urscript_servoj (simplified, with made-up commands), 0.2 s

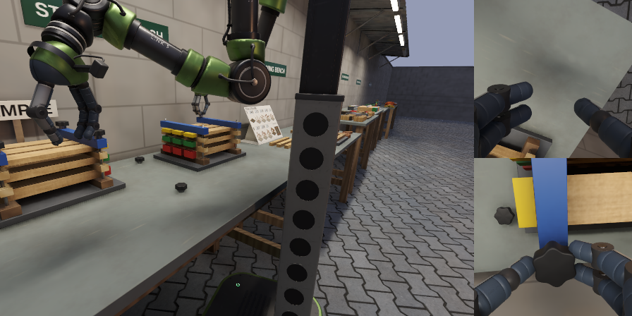R joints 19 13 92 -39 -99 -103, 505 -437 211, 1 2 -100, 25 97 3, 30, tips 0 -24 144, 12 23 146, -12 24 146. L joints 40 -11 128 -32 -91 -133, 296 476 258, 0 0 -100, -9 100 0, 37, tips 0 28 145, 12 -26 146, -12 -27 147. Torso joints 816. Base. Camera -139 798 354, 31 -91 -28, -94 -34 4
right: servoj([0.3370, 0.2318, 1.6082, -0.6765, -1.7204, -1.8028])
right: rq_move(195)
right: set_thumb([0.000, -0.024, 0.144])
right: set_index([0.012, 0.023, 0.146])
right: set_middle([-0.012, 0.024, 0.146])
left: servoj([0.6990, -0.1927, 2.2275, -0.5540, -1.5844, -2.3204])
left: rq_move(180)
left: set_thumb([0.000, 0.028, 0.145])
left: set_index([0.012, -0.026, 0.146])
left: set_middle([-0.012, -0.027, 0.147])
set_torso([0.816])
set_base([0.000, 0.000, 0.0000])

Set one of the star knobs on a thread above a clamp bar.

right: servoj([0.3376, 0.2353, 1.6088, -0.6785, -1.7282, -1.8009])
right: rq_move(223)
right: set_thumb([0.000, -0.019, 0.143])
right: set_index([0.012, 0.019, 0.145])
right: set_middle([-0.012, 0.020, 0.145])
left: servoj([0.7002, -0.1934, 2.2284, -0.5534, -1.5841, -2.3212])
left: rq_move(179)
left: set_middle([-0.012, -0.026, 0.146])
